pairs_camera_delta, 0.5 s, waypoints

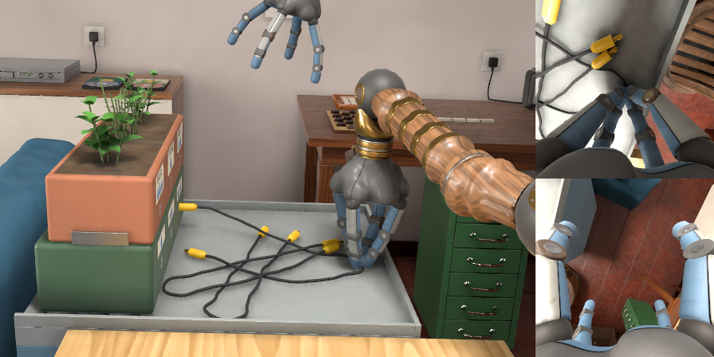R 14 -282 1655, -34 86 37, 35 -24 90, 195, tips 0 -110 179, 109 0 179, 0 109 179, -109 0 179. L 163 132 1240, -7 95 30, 56 -21 80, 4, tips 0 14 182, 10 2 183, 0 -11 183, -9 2 183. Camera 510, 3 -95 -30

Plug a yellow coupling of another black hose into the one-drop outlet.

R: position x=-1 y=+0 z=-1 index index_x=+0 index_y=+0 index_z=+0 | L: position x=-28 y=+17 z=-49 rotation rx=-0.1 ry=-4.4 rz=-1.1 grip=-4 thumb thumb_x=+0 thumb_y=-30 thumb_z=-18 index index_x=-41 index_y=-2 index_z=-26 middle middle_x=+0 middle_y=+41 middle_z=-25 ring ring_x=+39 ring_y=-2 ring_z=-24
